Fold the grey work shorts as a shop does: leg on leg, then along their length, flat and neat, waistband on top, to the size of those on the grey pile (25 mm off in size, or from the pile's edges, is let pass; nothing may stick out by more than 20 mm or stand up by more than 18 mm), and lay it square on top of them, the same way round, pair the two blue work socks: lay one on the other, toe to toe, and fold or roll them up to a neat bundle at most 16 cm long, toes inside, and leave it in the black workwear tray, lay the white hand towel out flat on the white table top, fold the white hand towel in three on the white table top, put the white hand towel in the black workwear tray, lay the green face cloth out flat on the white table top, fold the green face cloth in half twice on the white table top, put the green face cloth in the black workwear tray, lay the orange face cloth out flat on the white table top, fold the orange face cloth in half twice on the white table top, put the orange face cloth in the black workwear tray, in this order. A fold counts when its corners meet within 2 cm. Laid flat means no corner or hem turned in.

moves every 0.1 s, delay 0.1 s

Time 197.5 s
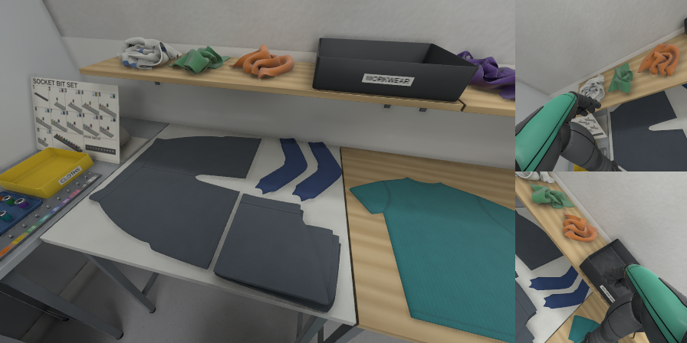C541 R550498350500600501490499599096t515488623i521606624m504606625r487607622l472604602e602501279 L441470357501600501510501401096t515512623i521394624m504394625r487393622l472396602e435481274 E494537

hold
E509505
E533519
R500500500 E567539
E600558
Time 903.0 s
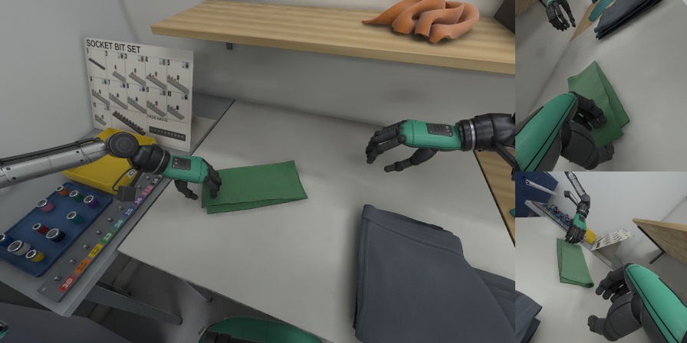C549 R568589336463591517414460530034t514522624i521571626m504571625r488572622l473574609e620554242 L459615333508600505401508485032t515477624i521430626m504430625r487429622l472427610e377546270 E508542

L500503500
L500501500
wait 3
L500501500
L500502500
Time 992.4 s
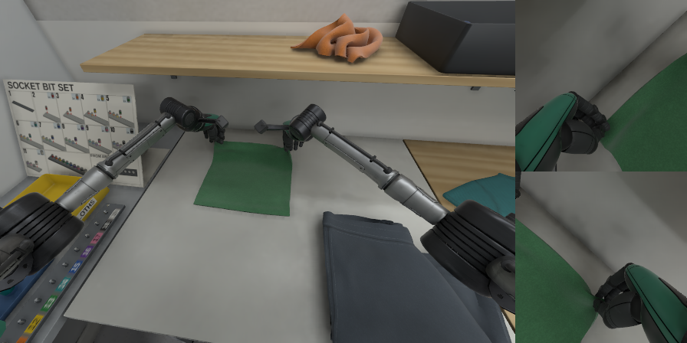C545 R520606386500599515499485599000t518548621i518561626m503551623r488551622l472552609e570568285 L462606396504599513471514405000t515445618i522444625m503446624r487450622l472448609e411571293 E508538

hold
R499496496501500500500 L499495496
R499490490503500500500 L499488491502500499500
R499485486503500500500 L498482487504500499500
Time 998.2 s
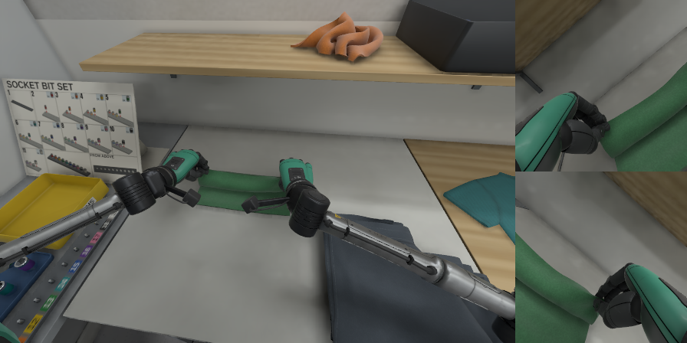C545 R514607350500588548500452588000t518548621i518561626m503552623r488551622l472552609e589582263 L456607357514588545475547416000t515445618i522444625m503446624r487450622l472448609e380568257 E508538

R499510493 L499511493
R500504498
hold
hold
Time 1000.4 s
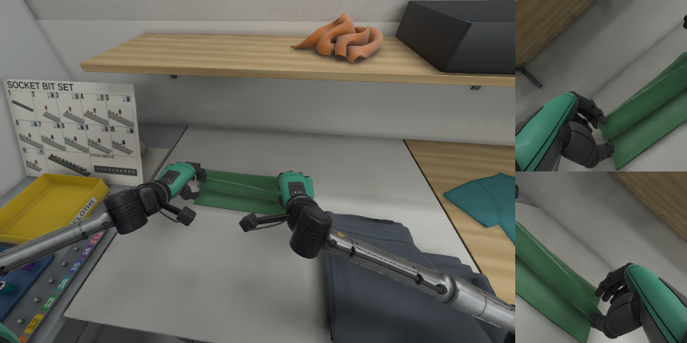C545 R513609340500590543499457590028t515526625i521568625m504568626r488568622l473570610e591584260 L454609348513590542474544414032t515475624i521429625m504428625r487432622l472430609e377564252 E508538

R499495488493500500500 L498495489493500502500m500499500
R500493490493500500500r500501500l500501500 L497493490493500502500t500498500i500498500m500498500r500501500
R502484496492498500500e503490510 L497485496492501503500t500492499i500503500m500502500
R504476502490496499500t500499499i500501500m500501499r500501500l500501500 L497476503491502504500t500501500m500505500r500499500l500499500
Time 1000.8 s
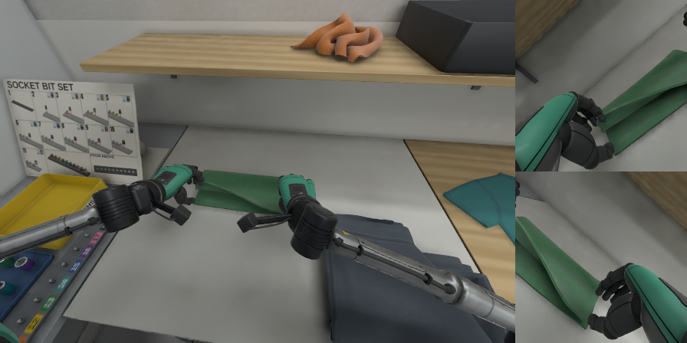C545 R513607334499594534499466594030t515524625i521569625m504569626r488570622l473571610e592583260 L453607343510594532473534410036t515476624i521426625m504425625r487430622l472429609e374556253 E508538

R505472505489495499500 L498472506490503503500t500498500i500502500m500502500r500500499l500500499
R505473505490496500500t500499500m500501500 L498473505490504503500t500505501i500502500m500503500r500499500l500499500
R503483502494498500500 L499483502494503502500m500503500r500499500
R501494500 Li500502500
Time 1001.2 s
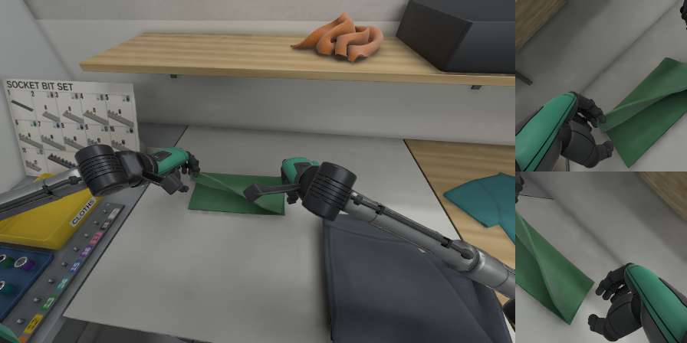C545 R515596335498598520494480598032t515523624i521570625m504570625r487571622l473572610e592577266 L452596344506598519468519407031t515474624i521428625m504427625r487430621l472428609e374552258 E508538

L500499500
hold
Lm501501500
hold
R500500500
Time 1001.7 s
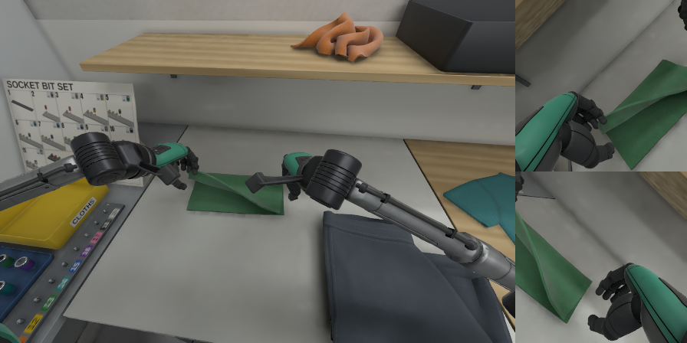C545 R515594335498598518493482598033t515523624i521570625m504571625r487571622l473572610e592576267 L452594344506598517467518407031t515476625i521431625m504430626r487429622l472427609e374552259 E508538

hold
Li500499501
R500500500
Li500498500m500501499
R500500500 Lm500501499
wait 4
R511494496500499500500 L499505497500503499500i499499500
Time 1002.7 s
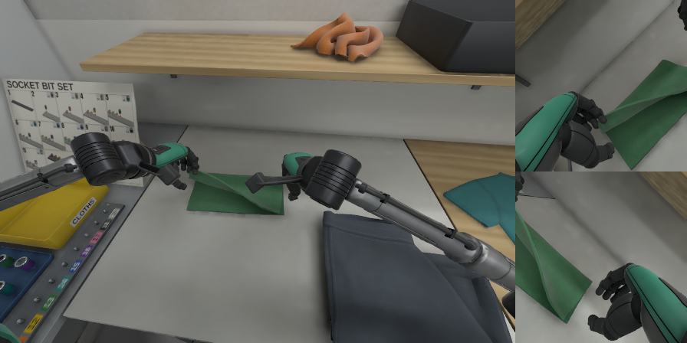C545 R515595335498598518493482598033t515523624i521570625m504571625r487571622l473572610e592576267 L452594344506598517467518407031t515476625i521430625m504430625r487429622l472427609e374552259 E508538

R522488492500498500500 L497511495501505499500
R526486490499497500500 L496514494502506499500
R525486490499497500500 L495513494502506499500
R525486491e523485484 L495513494502506499500m499500500
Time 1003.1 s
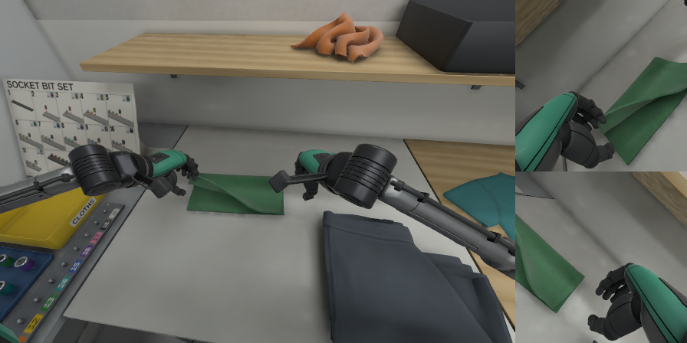C545 R524590332498598517490483598033t515523625i521570625m504571625r487571622l473572610e599574263 L450599342508598518460520411032t515476625i521430625m504430625r487429622l472427609e372547257 E508538

R524487492500498499500 L495513494502506499500m500500501
R521489493500497499500 L495513495501505499500
R517491494499497500500 L495511496501504499500
R516492494499498500500 L495510496501503499500
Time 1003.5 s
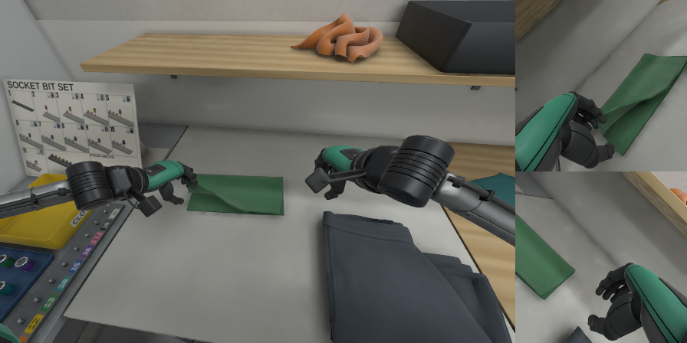C545 R534585329498598517486483597033t515523625i521570625m504571625r487571622l473572610e608568255 L448605340511597520453523415032t515476625i521429625m504430626r487429622l472427609e371539255 E508538

R515492494500498500500 L495511495500503500500m500500499
R515492495500498500500 L496511495500504500500
R515491495500498500500 L496511495501504499500i501500500
R515491494500498500500 L495511495501503499500
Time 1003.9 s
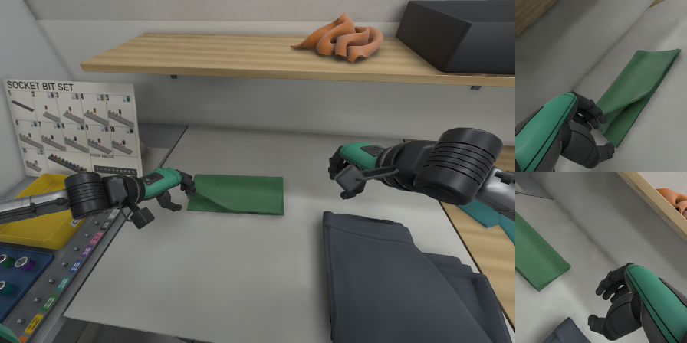C545 R540581326497599517483483597033t515523625i521570625m504571625r487571622l473572610e614563249 L446610338513597520449524418032t515476625i521429625m504430625r487429622l472427609e371536255 E508538

R516492494500498500500 L495510495501504500500i500501500
R516492495500497500500 L495510495501504500500m501500500
R514492495 L495510496501503499500
R509495497 L497507498500502499500i500501500
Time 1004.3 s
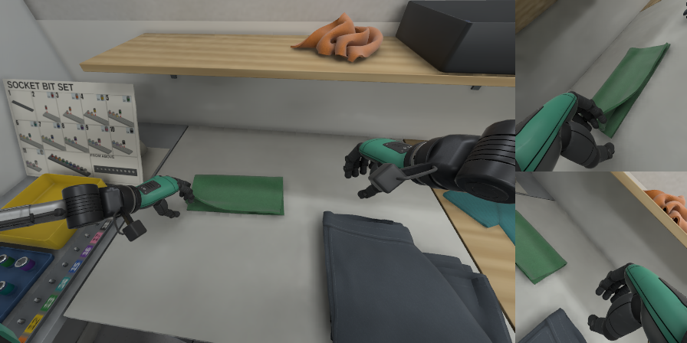C545 R547578324497598517479482596033t515523625i521570625m504571625r487571622l473572610e619557242 L444614336515597521444526421032t515476625i521429625m504430625r487429622l472427609e371534254 E508538

hold
R500500500
L500499500
hold
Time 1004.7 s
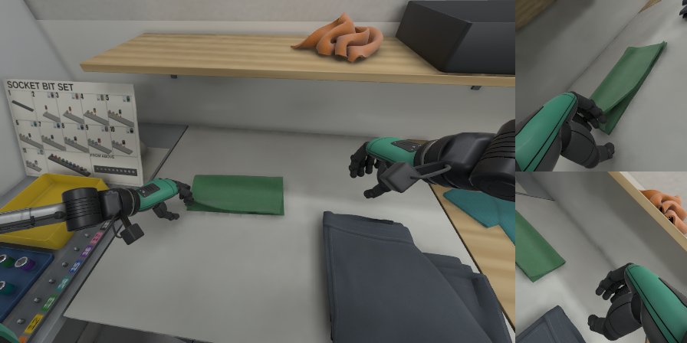C545 R549577323497598517479483596033t515523625i521570625m504571625r487571622l473572610e620555239 L444616336516597521444526422032t515476625i521429625m504430625r487429622l472427609e371534254 E508538

hold
Lm500499501
Li499501500
hold
hold
Li500502500m499500500
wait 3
Lm501500500r500501500
L499500499500500501500t500503500i500497500m501497500r500498500l500497500
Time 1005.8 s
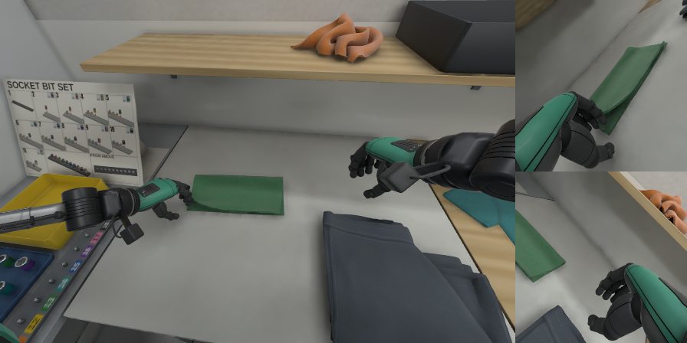C545 R549577323497598517479483596033t515523625i521570625m504571625r487571622l473572610e620555239 L444616336516597521444526422031t515476625i521431626m503430626r487429622l472427609e371534254 E508538

L498501498499500502500t500502500l500498500
L498501498498500502500t500505500i500493500m500493500r500494500l500495500
L499500498t500501500i500497500m500497500r500499500l500499500
L498500497498500501500t500506500i499492499m500492499r500494500l500494500
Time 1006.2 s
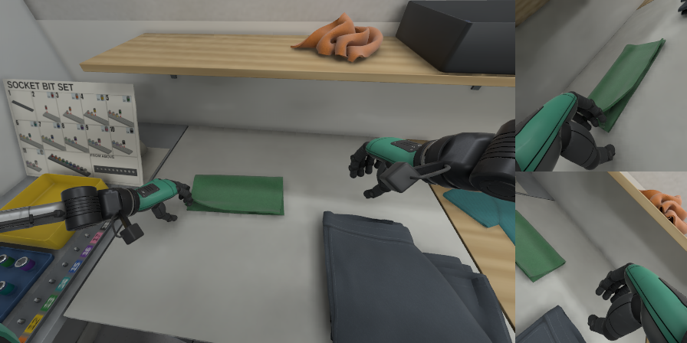C545 R549577323497598517479483596033t515523625i521570625m504571625r487571622l473572610e620555239 L443616335513597519443523421039t515480625i521426626m504425626r487425622l472424609e371534255 E508538

L498500497498500501500t500502500i499496499m500497499r500499500l500498500
L498500497499500501500t500507500i499491499m500492499r500493500l500493500
L498500497499500501500t500503500i500496500m501496500r500498500l500498500
L498500497498500501500t500508500i500491500m501491500r500492500l500494500
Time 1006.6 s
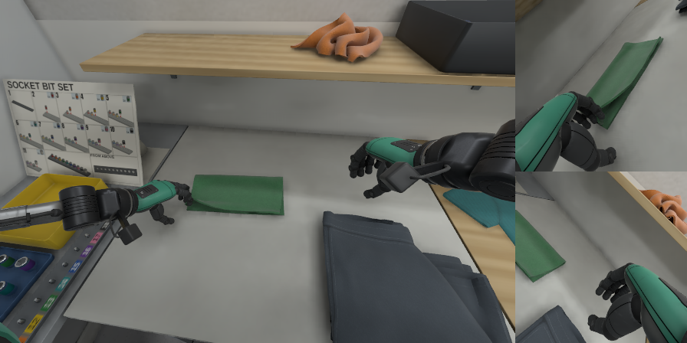C545 R549577323497598517479483596033t515523625i521570625m504571625r487571622l473572610e620555239 L442616334512598517443521421051t515485625i521419625m504418625r487421622l472418610e371532255 E508538

L498500497498500502500t500503500i500495500m501496500r500497500l500497500
L498499498498500502500t500508500i500490500m500492500r500492500l500492499
L498499497t500504500i500495500m500496500r500497500l501496500
L498500497499500501500t500508499i500491499m500492499r500492500l501497499
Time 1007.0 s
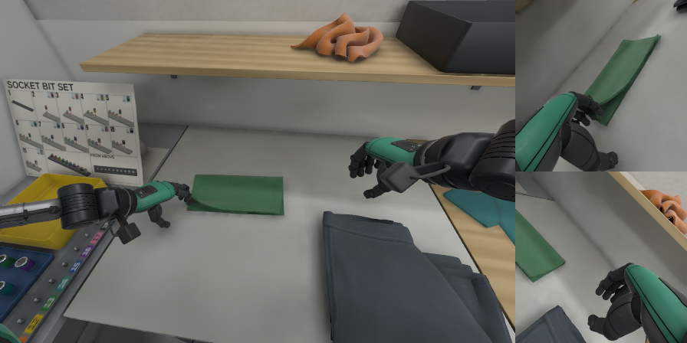C545 R549577323497598517479483596033t515523625i521570625m504571625r487571622l473572610e620555239 L441616333510598514442517420066t515491625i521410625m504409625r487414622l472411609e371530255 E508538

L498500498498500501500m500496499r500495500l500497499
L498500497498500501500t500507500i499492499m501493500r500493500l500494498
L498499497499500501500t500504500i499496500m501498500r500497500l499494498
L499499497499500501500t500506501i499493500m501495501r500494500l500493497
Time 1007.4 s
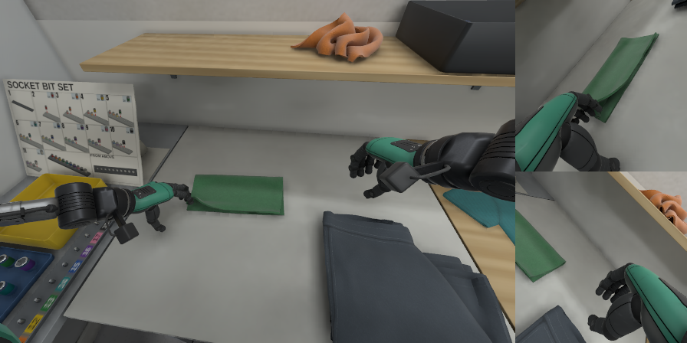C545 R549577323497598517479483596033t515523625i521570625m504571625r487571622l473572610e620555239 L440616331508599512442515420082t515499624i521402624m504402624r487407622l473407608e371528255 E508538

L498500497t501503500i500496500m500498500r500497500l500496498
L498500497t501506500i500494499m500495500r500494500l500494497
L498500497t500505499i500495499m500496500r500495500
L498500497t500506499i499494498m500494500r500493500l499494497
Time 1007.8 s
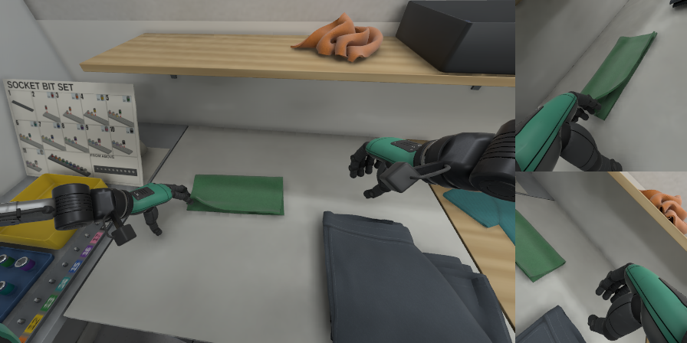C545 R549577323497598517479483596033t515523625i521570625m504571625r487571622l473572610e620555239 L440616330508599511442514420093t515505624i521397624m504397624r487401622l473403606e372526255 E508538

L498500497t500503500i499497500m500498501r500497500
L498500497t500505499i499496498m501495500r501495500l499494497
L498500498i500499499
Li500501500m501498500
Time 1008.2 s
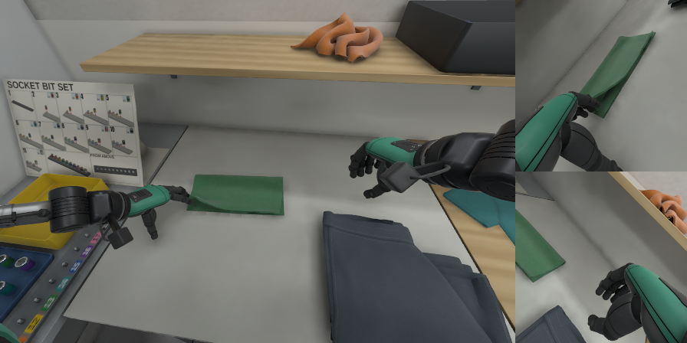C545 R549577323497598517479483596033t515523625i521570625m504571625r487571622l473572610e620555239 L439616329508599511442514420096t515510624i521391623m504391625r487395622l472398604e372524255 E508538

L500500499i499504502
Li499507503m500501501
Li499508503m500502501
Li500508502
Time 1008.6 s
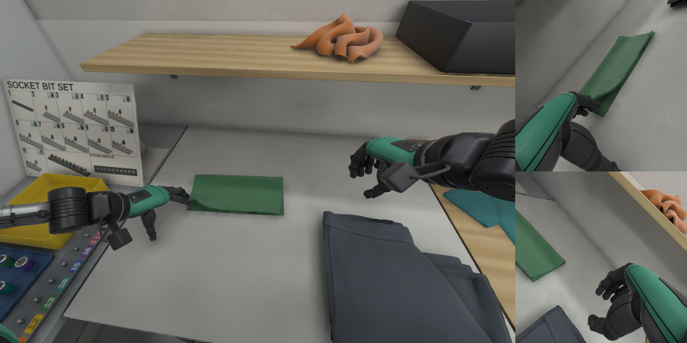C545 R549577323497598517479483596033t515523625i521570625m504571625r487571622l473572610e620555239 L439616329508599511442514420096t515512623i521396624m504390625r488393622l472396602e372524255 E508538

Li500497499m500504500
Li499494498m500517500r499508501l500502501
Li497494498m500547486r500536496l502520507
Li495498499m501558462r501562471l506552498
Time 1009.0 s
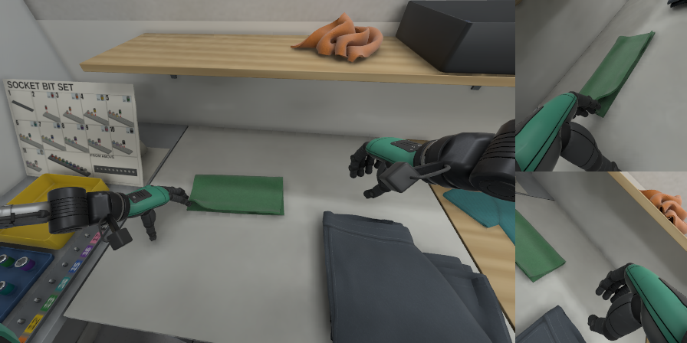C545 R549577323497598517479483596033t515523625i521570625m504571625r487571622l473572610e620555239 L439616329508599511442514420096t515512623i520395624m504402626r487398623l472397603e372524255 E508538

Lm502543454r502554451l508562471
Lm502519467r502529450l505542452
Lr501505471
Lm500502493r501500490l500500484
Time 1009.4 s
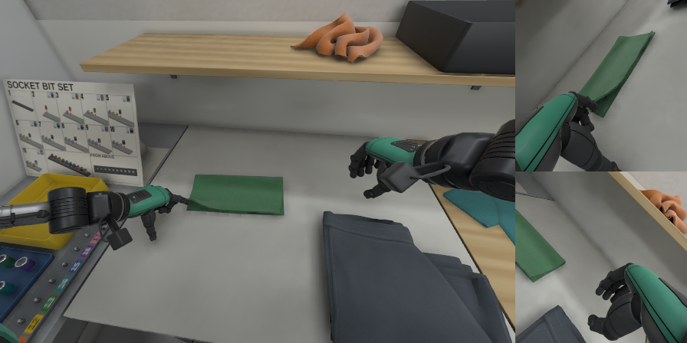C545 R549577323497598517479483596033t515523625i521570625m504571625r487571622l473572610e620555239 L439616329508599511442514420072t515512623i516394624m506456580r490460572l479462570e372524255 E508538

Lm500500495
Lr500500499l500500498
hold
hold
Ll500500499
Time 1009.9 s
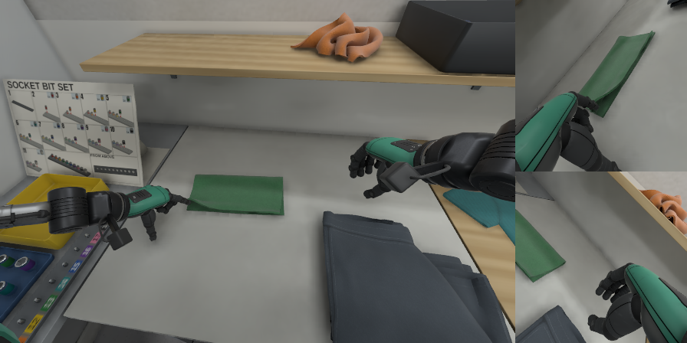C545 R549577323497598517479483596033t515523625i521570625m504571625r487571622l473572610e620555239 L439616329508599511442514420072t515512623i516394624m506457574r490460566l478461560e372524255 E508538

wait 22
L500499496
L500498491
L500498489
L500498489500500499500
